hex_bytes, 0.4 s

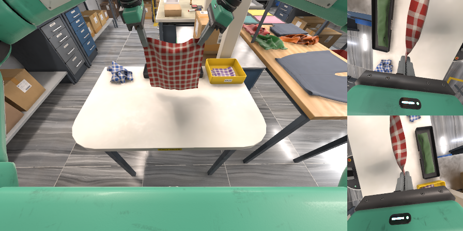R 104 207 514, -41 90 17, 1 -18 98, 2. L -109 212 518, 12 98 17, 3 17 -98, 2. Base. Head 0 52. Camera 488, 0 79 61, 100 0 0

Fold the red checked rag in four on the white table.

7ED80E81D7ED82D8A9FFF7E77D37C38137A2816FFF800800800800800
